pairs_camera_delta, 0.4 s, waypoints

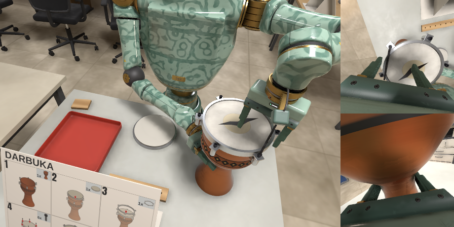R 173 152 701, 59 68 -45, -80 40 -44, 82. L 214 44 510, -6 68 73, -79 -48 39, 80. Base. Camera 732, 5 -69 -72

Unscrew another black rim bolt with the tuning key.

R: position x=+0 y=+0 z=+1 rotation rx=+0.0 ry=-0.2 rz=-0.1 grip=-10 | L: position x=+5 y=+33 z=-24 rotation rx=-6.0 ry=-3.7 rz=+3.1 | base forward=+0 left=+0 turn_left=+0.0
